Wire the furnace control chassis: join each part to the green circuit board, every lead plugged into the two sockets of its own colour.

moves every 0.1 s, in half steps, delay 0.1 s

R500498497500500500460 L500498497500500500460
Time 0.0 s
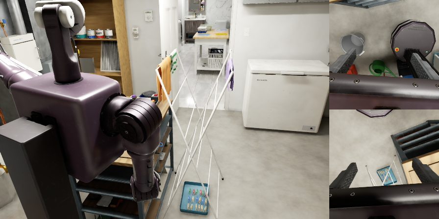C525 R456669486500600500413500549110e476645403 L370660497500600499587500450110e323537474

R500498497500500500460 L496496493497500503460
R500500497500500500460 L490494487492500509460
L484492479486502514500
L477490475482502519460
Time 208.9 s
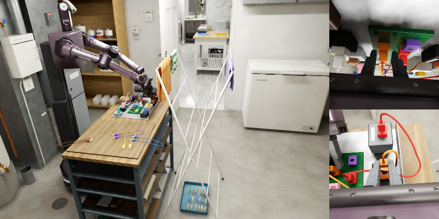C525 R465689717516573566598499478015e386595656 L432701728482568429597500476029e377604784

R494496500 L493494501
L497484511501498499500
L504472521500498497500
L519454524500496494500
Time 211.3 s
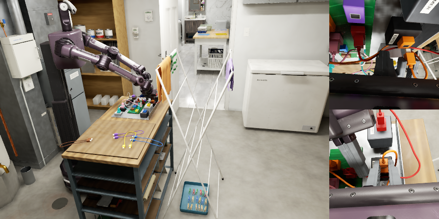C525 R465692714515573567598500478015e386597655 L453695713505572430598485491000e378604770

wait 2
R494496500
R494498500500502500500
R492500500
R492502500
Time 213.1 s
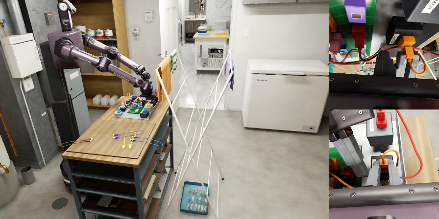C525 R464695714516572567597500478015e385601658 L452695713505572430598484491000e378604770

R496528504496502501500
R496524504
hold
R494514500497502500500
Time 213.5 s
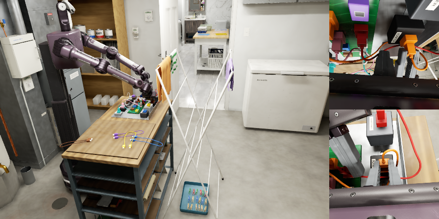C525 R464696714516572567598500478015e382606664 L451694713505572430598484491000e378605769

R494502500500502500500
R494500500
hold
hold
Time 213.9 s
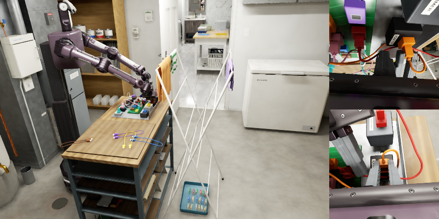C525 R464696714515572568597500478015e384602658 L453695713505572431598485491000e378605769

hold
R494496500501502499500
R494494500
R494492500
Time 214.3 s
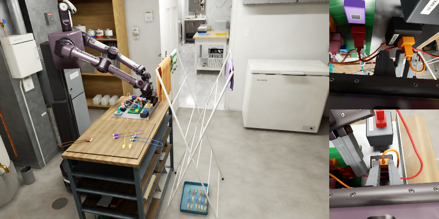C525 R464696714516572568597500477015e384602657 L453695713505572430598485491000e378604770

hold
hold
R494496500
R494498500501500499514
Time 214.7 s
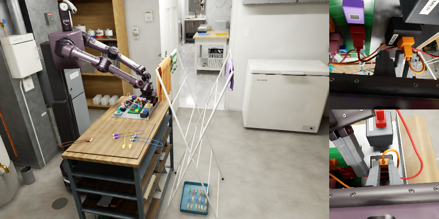C525 R464696714516572568597500477015e384601656 L453695713505572430598485491000e378604770

hold
hold
hold
R493496499 L492494503
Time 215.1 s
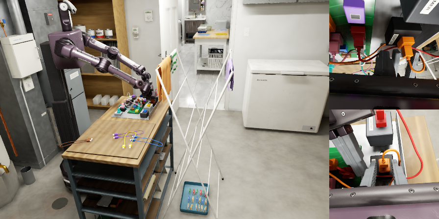C525 R464696714517571568597500477029e384602657 L453695713505572430598485491000e378604770

R493492496 L490482513
R493484493 L490466524
R493466493 L486446534
R491448494 L482434538
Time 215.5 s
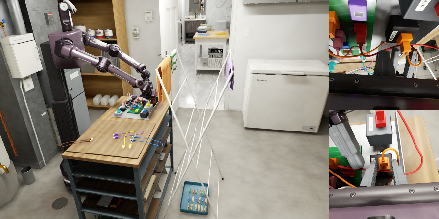C525 R464694713517571568597500477029e385600655 L452691716505572431598484491000e380600777

R493428493 L479424536
R491416494 L475424531500500500529
R494410494 L473426527
R494412497 L475430523
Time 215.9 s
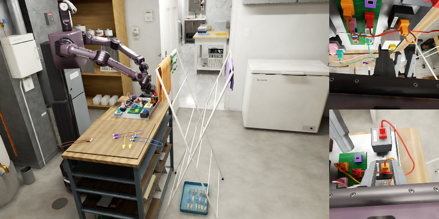C525 R463678712517571568597499477029e387587644 L448675724506572431598484492000e380589798

R497426500 L479444519
R497444500 L485458513
R497470500 L490478507
L496490501
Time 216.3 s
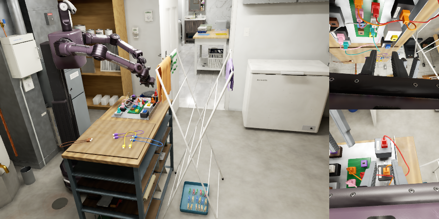C525 R463664711517571568597499477029e387575637 L444664727506572431598484491029e377581808

hold
hold
hold
hold
hold
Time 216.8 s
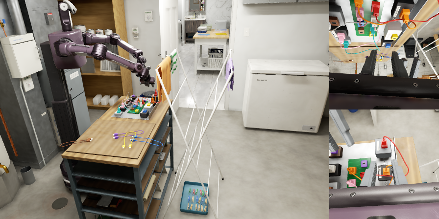C525 R463664711517571568597499477029e386574637 L444663727505572431598484491029e377580809

hold
R499498501
hold
R496496501
hold
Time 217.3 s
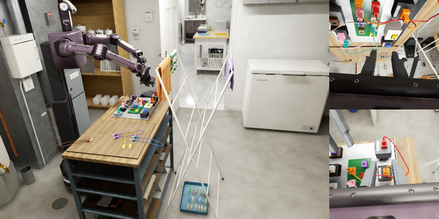C525 R463664712517571568597499477029e387575637 L444663727505572431598484491029e377581809

hold
hold
hold
Re503510508 L499498501e503512494
Re501514504 Le501518499
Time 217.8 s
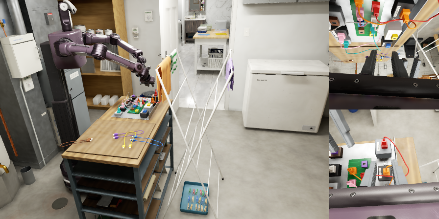C525 R463663712517571568597499477029e386574637 L444663727505572431598484491029e377581809

R497496500e501516501 L496498501e503518500
Re500516500 Le503516500
Re500520500 Le503520500
Re500522500 Le501522501
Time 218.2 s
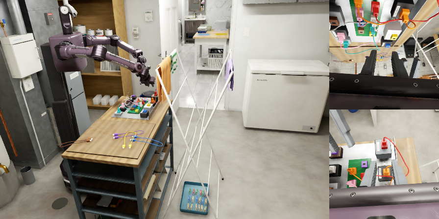C525 R463663712517571568597499477029e386577635 L444664727505572431598484491029e376585811

Re499520501 Le501520499
R497498500e500520503 Le503520497
Re501518504 L499498499e503516494
R496500499e503516506 Le503512494
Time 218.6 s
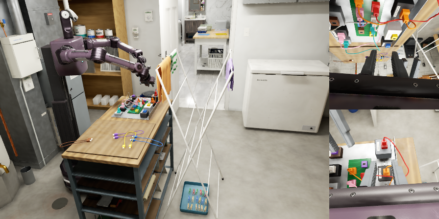C525 R463663712517571568597499477029e385579634 L445663727505572431598484491029e376588812

L497500500
hold
L497498500
hold
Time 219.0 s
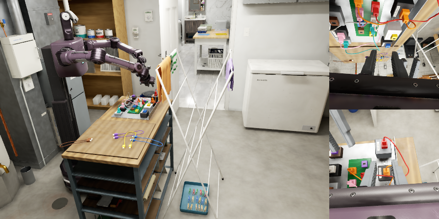C525 R463663712517571568597499477029e385580633 L445663727505572431598484491029e375589812

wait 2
B500498499
B500492495
B500483489
B499474483
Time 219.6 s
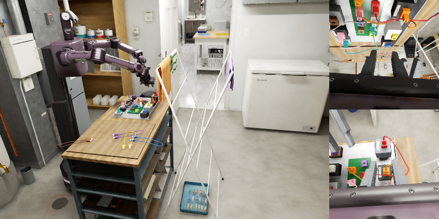C525 R463663710517571568597499476029e384580632 L445664726505572430598484491029e376589811

B498467477
B498460472
B498453469
B498448466
